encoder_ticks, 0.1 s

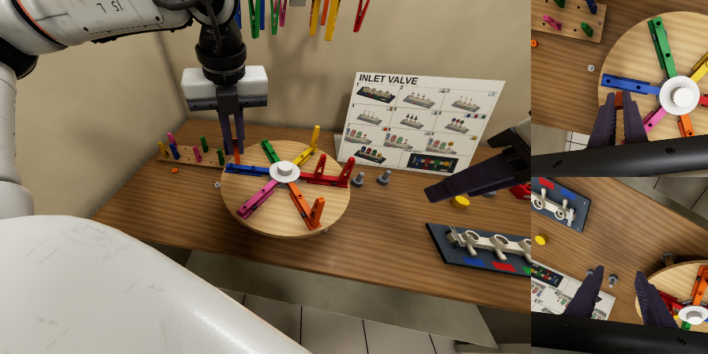R joints 135 43 -106 118 107 -77 37, 433 -138 234, 36 10 -93, -55 83 -13, 50. L joints 126 54 -102 117 -74 98 98, 405 256 196, 14 12 -98, 61 -79 -1, 11. Torso joints 324. Base. Head 28 46. Camera 141 38 444, 61 33 -72, 47 -88 0
3585,2542,842,3392,3271,1167,2470,50,3479,2663,887,3379,1203,3164,3166,11,324,0,0,2048,2367,2570

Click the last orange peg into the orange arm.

3585,2542,843,3392,3271,1167,2469,50,3471,2544,912,3350,1245,3147,3295,0,324,0,0,2048,2367,2571
